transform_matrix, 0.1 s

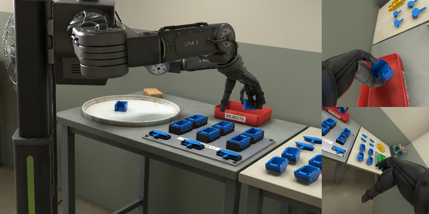R 449 -311 252, 0 0 -100, 91 42 0, 81, tips 13 -10 103, 18 89 104, 3 90 105, -11 90 102, -24 88 86. L 680 350 86, 0 0 -100, -99 16 0, 41, tips 13 -11 105, 20 -65 105, 5 -64 105, -9 -36 47, -18 -35 43. Base. Camera 144 -1395 553, 10 96 -27, 100 -9 4
right matrix: -0.418 0.909 0.004 0.449 0.909 0.418 0.002 -0.311 0.000 0.004 -1.000 0.252; gripper: 0.081; thumb: 0.013 -0.010 0.103; index: 0.018 0.089 0.104; middle: 0.003 0.090 0.105; ring: -0.011 0.090 0.102; little: -0.024 0.088 0.086
left matrix: -0.164 -0.986 -0.001 0.680 -0.986 0.164 0.003 0.350 -0.003 0.001 -1.000 0.086; gripper: 0.041; thumb: 0.013 -0.011 0.105; index: 0.020 -0.065 0.105; middle: 0.005 -0.064 0.105; ring: -0.009 -0.036 0.047; little: -0.018 -0.035 0.043
base: 0.000 0.000 0.000

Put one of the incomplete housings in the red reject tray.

right matrix: -0.418 0.909 0.003 0.449 0.909 0.418 0.002 -0.311 0.001 0.003 -1.000 0.252
left matrix: -0.165 -0.986 -0.001 0.680 -0.986 0.165 0.003 0.350 -0.003 0.002 -1.000 0.053; gripper: 0.027; thumb: 0.014 -0.027 0.102; index: 0.019 -0.058 0.104; middle: 0.005 -0.056 0.103; ring: -0.009 -0.036 0.046
